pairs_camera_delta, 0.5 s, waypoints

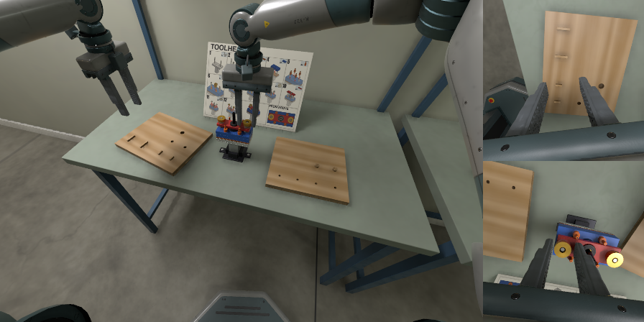R 17 -126 619, 0 65 76, -98 -16 13, 35. L -352 -174 615, 0 65 76, 27 -73 63, 52. Base. Head 2 49. Camera 1399, 0 -65 -76

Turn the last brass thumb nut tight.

R: position x=+0 y=+0 z=+0 rotation rx=-0.1 ry=-47.3 rz=-55.0 | L: position x=+0 y=+0 z=+0
